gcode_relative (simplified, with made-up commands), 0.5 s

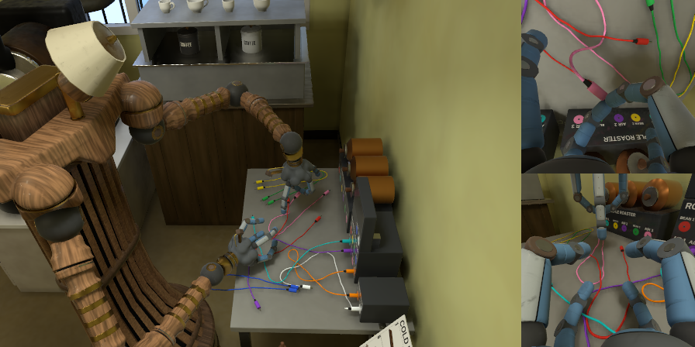R 538 211 98, 42 90 -6, 62 -34 -71, 76, tips 0 -48 179, 48 0 179, 0 48 179, -48 0 179. L 618 425 142, 11 17 -98, -92 40 -3, 0, tips 0 9 162, 115 0 177, 0 -7 161, -116 0 177. Base. Camera 921 -841 1328, -27 72 -64, 95 32 -5

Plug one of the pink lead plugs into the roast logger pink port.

T1 G91 G1 X0.1 Y0.3 Z-0.2 A0.0 B0.0 C0.0 S76.8
T2 G91 G1 X-7.6 Y-38.9 Z-8.2 A1.2 B0.3 C-0.7 S0.0
T2 M100 (thumb) 0.0 2.4 4.0
T2 M100 (index) -2.3 0.0 0.9
T2 M100 (middle) 0.0 -3.1 6.0
T2 M100 (ring) 3.0 0.0 1.6
